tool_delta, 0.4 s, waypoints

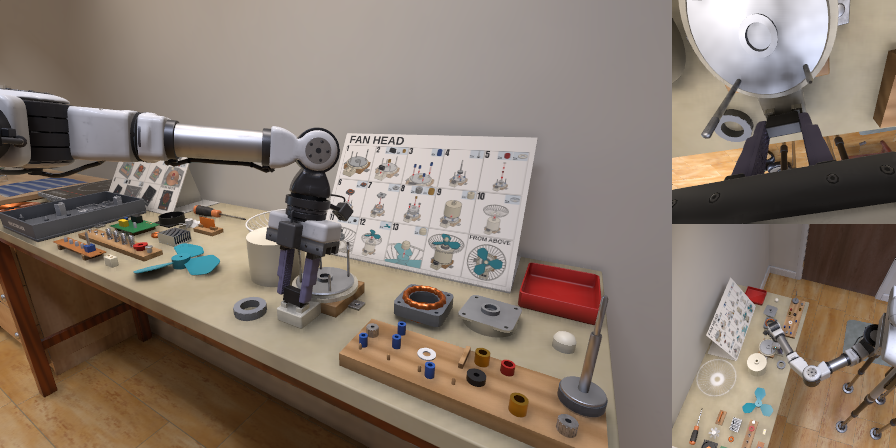R -74 286 522, -18 97 -17, 84 7 -54, 35. Base. Camera 1140, -1 32 95, 100 3 0

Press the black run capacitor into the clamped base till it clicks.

R500501506493518500490 B500500500
